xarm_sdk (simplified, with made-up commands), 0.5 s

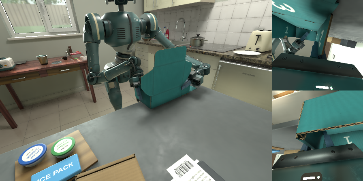R 453 -105 838, 52 -6 -85, 1 100 -6, 38. L 523 116 866, 0 -95 -33, 100 0 -1, 3. Base. Camera 948 -443 1203, -76 44 -47, 52 85 -4
right.set_servo_cartesian([452.9, -105.4, 838.4, -176.0, 31.5, -178.6])
right.set_gripper_position(291)
left.set_servo_cartesian([522.7, 115.7, 866.5, -179.1, 70.9, 90.7])
left.set_gripper_position(20)
base.move(0.0, 0.0, 0.0)

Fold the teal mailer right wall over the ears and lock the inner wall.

right.set_servo_cartesian([453.6, -107.0, 841.4, -175.7, 31.9, -178.7])
right.set_gripper_position(97)
left.set_servo_cartesian([522.0, 113.6, 860.5, -178.4, 70.6, 91.5])
left.set_gripper_position(1)
base.move(0.1, 0.0, 0.0)
